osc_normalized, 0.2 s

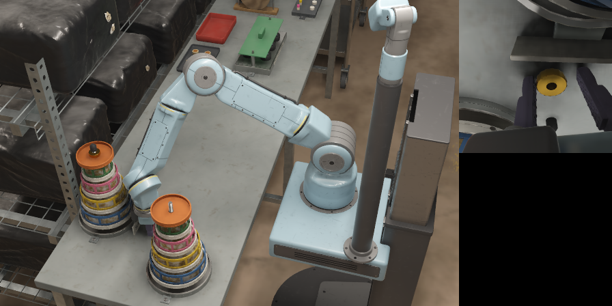R 518 248 15, 0 0 -100, 25 -97 0, 43. Base. Camera -85 1289 1382, 24 -70 -68, -95 -30 -3

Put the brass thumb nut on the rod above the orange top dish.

[0.000, -0.001, -0.003, 0.000, 0.000, 0.000, 0.92, 0.000, 0.000, 0.000]
